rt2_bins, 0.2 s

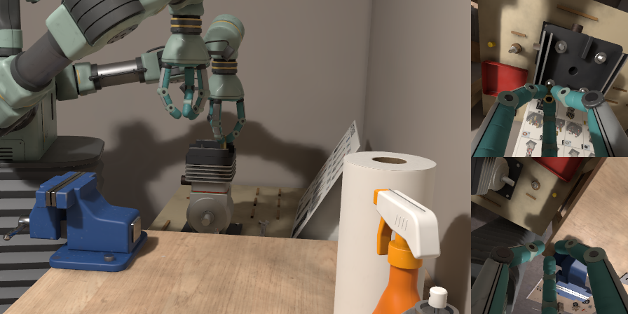R 399 -216 349, 0 0 -100, -25 -97 0, 16, tips 0 -16 147, 14 9 147, -14 8 146. L 505 -16 262, 0 1 -100, -51 86 0, 7, tips 0 11 145, 10 -6 146, -10 -6 145. Base. Camera 314 -1334 494, 16 97 -21, 99 -16 3

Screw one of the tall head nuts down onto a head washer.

0 128 128 128 128 128 128 226 128 128 128 128 128 128 128 128 128 128 128 124 128 128 128 255 128 128 128 128 128 128 128 128 128 128 128 128
